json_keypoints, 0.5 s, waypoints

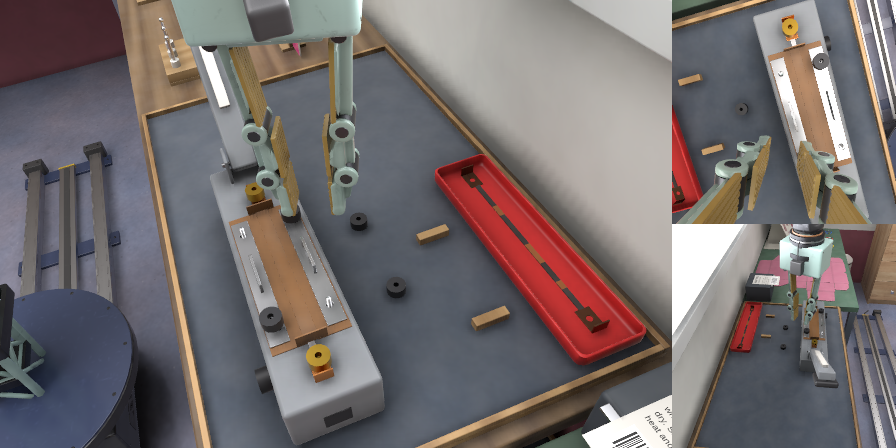R 631 -415 913, 0 0 -100, -92 40 0, 34. Camera 562 -781 1245, 16 67 -72, 94 -34 -11
{"arm": {"points": [630.8, -415.0, 1032.6, 655.3, -425.4, 912.5, 605.9, -404.0, 912.7]}}

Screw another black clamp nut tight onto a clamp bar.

{"arm": {"points": [680.6, -470.8, 1017.4, 706.4, -461.4, 897.5, 655.9, -480.1, 897.2]}}
